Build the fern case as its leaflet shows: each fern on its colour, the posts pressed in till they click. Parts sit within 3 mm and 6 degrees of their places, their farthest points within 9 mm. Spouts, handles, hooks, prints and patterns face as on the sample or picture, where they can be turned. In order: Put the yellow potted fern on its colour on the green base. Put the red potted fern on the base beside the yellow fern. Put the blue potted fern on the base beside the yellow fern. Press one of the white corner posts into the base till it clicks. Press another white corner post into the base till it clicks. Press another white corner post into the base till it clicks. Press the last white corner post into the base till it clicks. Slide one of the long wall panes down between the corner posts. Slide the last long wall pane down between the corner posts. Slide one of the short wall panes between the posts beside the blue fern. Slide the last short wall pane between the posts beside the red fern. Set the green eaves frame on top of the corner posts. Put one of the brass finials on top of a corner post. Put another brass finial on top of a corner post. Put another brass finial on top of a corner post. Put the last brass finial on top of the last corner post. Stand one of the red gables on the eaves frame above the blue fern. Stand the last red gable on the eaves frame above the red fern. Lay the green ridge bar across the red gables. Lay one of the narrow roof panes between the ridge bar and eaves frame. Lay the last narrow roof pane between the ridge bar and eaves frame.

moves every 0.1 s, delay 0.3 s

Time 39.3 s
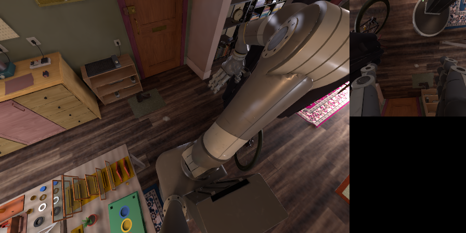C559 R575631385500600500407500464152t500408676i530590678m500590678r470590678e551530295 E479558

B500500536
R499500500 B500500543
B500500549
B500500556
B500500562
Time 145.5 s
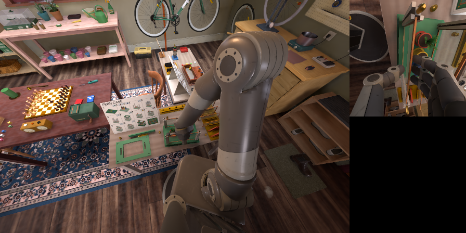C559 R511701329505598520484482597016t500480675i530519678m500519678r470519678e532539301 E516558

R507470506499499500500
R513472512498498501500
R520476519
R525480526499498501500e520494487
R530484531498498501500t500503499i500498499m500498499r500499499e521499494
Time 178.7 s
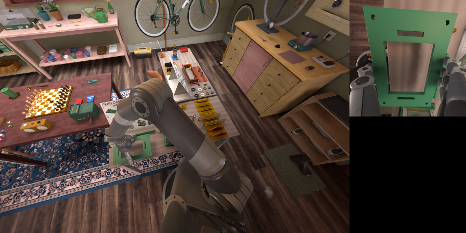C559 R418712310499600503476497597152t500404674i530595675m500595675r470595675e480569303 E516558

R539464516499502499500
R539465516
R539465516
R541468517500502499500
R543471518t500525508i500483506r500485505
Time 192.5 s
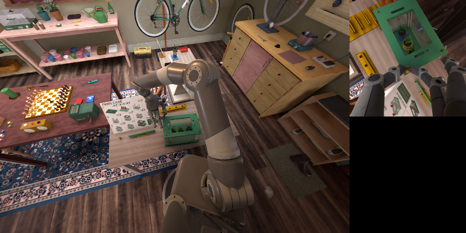C559 R476682360543588481462499408011t500481675i530595676m500516677r470595676e520572330 E516558

hold
R501503500
R501507501
R501508501501501500500
R501507500
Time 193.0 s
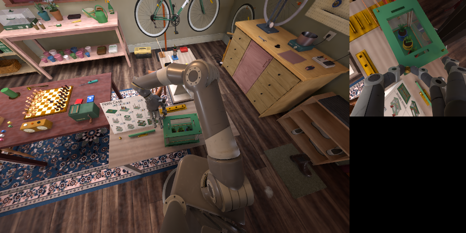C559 R477683361544588481462499407011t500481675i530595676m500516677r470595676e520572330 E516558

R501507499
R500507500
R500509501
R500511500
R501508500
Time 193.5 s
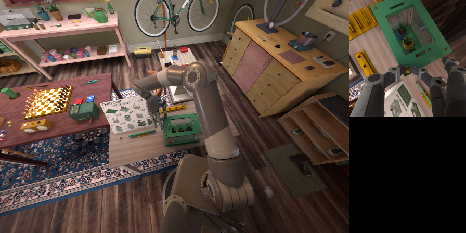C559 R477687361543588482461500408011t500481675i530595676m500516677r470595676e519574331 E516558

hold
hold
R501504501
R501502501t500508497m500488496
Rt500503499m500496499
R500501500t500499500m500501500
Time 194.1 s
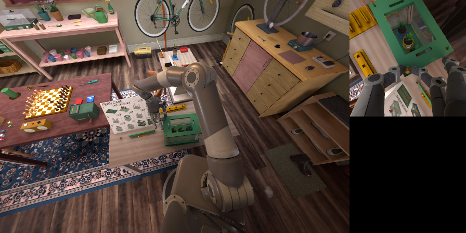C559 R477688361543588481461500408010t500482675i530595676m500515677r470595676e519575332 E516558

Rt500498500m500502500
R500500500t500497500m500503500
R501499500t500496500m500503500
R501497500t500494500i500515492m500506500r500514492
R500491500i500519489r500520488
R499482500i500518489r500520487
R495471499i500515489m500502501r500515490e503487493
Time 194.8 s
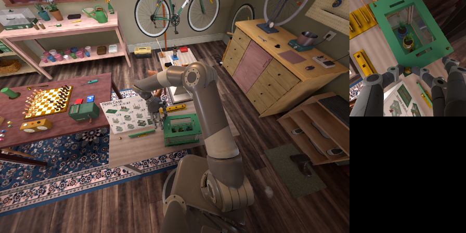C559 R477688361543588482461500408019t500478675i530595676m500520677r470595676e519575331 E516558

R489468497500502501500i500512491r500511492
R474485494503508502500r500506495
R459507490505514503500i500504496r500503497
R453519488506517504500r500502498
R453521488506518504500i500502498r500504496
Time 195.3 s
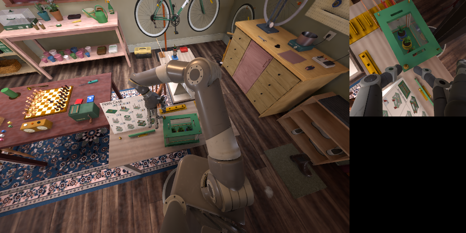C559 R473676360541589481459500409028t500474675i530622659m500525678r470623659e520569328 E516558

R454521488506518505500
R453522488507518505500
R453522488507518505500e482520502
R453522487507517505500
R454522488507517506500
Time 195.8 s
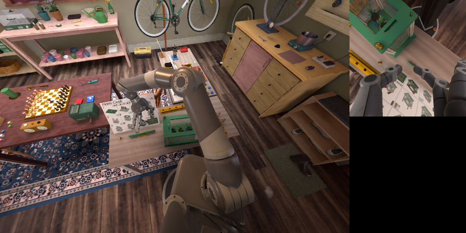C559 R447686354529594480431506428028t500474675i530622659m500525678r470622660e509578329 E516558

R453522488506518506500
R453522488506518506500
R453522488507517505500
R453522487507517505500
R453522487507518506500e475520489
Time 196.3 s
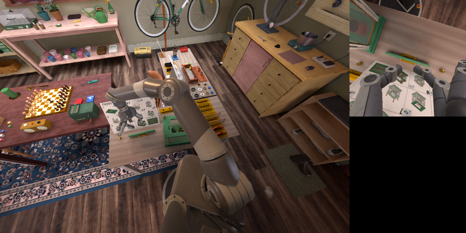C559 R421698348516597484411507456028t500474675i530623659m500525678r470622660e497589328 E516558

R453522488507518506500e475522487
R454522488507517505500e473524483
R458524488507516505500
R463524490506514505500
R477521494504508503500
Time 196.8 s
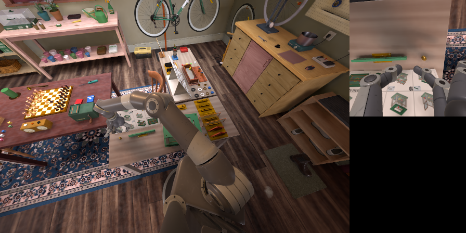C559 R395710341504600493401503489028t500474675i530623659m500525678r470622660e481600321 E516558

R490517498
R498510500
R500504500500500501500
hold
R500500500
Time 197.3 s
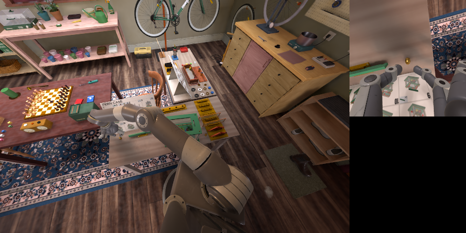C559 R382721338500600500400500505028t500474675i530623659m500525678r470622660e470613312 E516558

hold
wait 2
R500506499
R500512499
R500517499501499501500
R499518499
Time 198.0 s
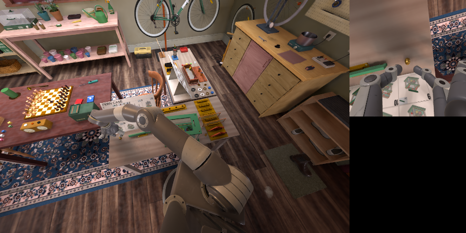C559 R382721338499600500400499505028t500474675i530623659m500525678r470622660e470613313 E516558

R500517499500500500500
R500513500t500503501i500502498m500495500r500503497
R500507501t500511501m500488500
Rt500503499i500501499m500495498r500503498
R500500500t500503500i500502498m500497500r500504497
